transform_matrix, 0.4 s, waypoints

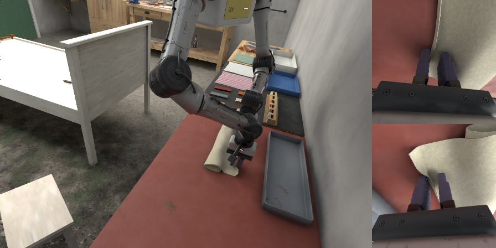R 376 -277 21, -1 0 -100, -94 -33 1, 18. L 288 -84 24, 0 0 -100, -94 -34 0, 18. Base. Camera 579 -901 602, -50 65 -57, 74 66 11
right matrix: 0.332 -0.943 -0.006 0.376 -0.943 -0.332 -0.002 -0.277 0.000 0.007 -1.000 0.021; gripper: 0.018
left matrix: 0.341 -0.940 0.000 0.288 -0.940 -0.341 -0.002 -0.084 0.001 0.001 -1.000 0.024; gripper: 0.018
base: 0.000 0.000 0.000

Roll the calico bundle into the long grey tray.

right matrix: 0.340 -0.941 -0.006 0.399 -0.941 -0.340 -0.002 -0.269 0.000 0.006 -1.000 0.063; gripper: 0.049
left matrix: 0.341 -0.940 -0.001 0.312 -0.940 -0.341 -0.002 -0.075 0.002 0.002 -1.000 0.060; gripper: 0.048
